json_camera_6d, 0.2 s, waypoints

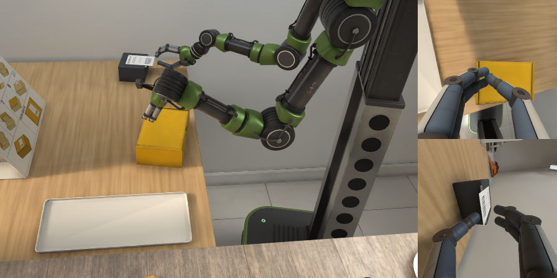R -207 -343 1963, -99 7 11, -12 -77 -63, 24, tips 0 -22 146, 12 20 147, -12 20 147. L -188 -78 1463, -43 54 72, 15 -75 65, 0, tips 0 4 145, 12 -6 146, -12 -4 146. Base. Camera 1096, 5 -77 -64
{"right": {"position": [-0.207, -0.343, 1.963], "rotation": [-0.043, 0.638, -0.769, -0.122, -0.767, -0.629], "gripper": 0.024, "thumb": [0.000, -0.022, 0.146], "index": [0.012, 0.020, 0.147], "middle": [-0.012, 0.020, 0.147]}, "left": {"position": [-0.188, -0.078, 1.463], "rotation": [-0.890, -0.391, -0.237, 0.154, -0.745, 0.649], "gripper": 0.000, "thumb": [0.000, 0.004, 0.145], "index": [0.012, -0.006, 0.146], "middle": [-0.012, -0.004, 0.146]}, "base": [0.000, 0.000, 0.000]}

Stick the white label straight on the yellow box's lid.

{"right": {"position": [-0.224, -0.334, 1.972], "rotation": [-0.044, 0.638, -0.769, -0.124, -0.767, -0.629], "gripper": 0.022, "thumb": [0.000, -0.019, 0.146], "index": [0.012, 0.018, 0.147], "middle": [-0.012, 0.017, 0.147]}, "left": {"position": [-0.188, -0.078, 1.463], "rotation": [-0.890, -0.390, -0.237, 0.154, -0.746, 0.648], "gripper": 0.000, "thumb": [0.000, 0.002, 0.144], "index": [0.012, -0.006, 0.145], "middle": [-0.012, -0.003, 0.145]}, "base": [0.000, 0.000, 0.000]}
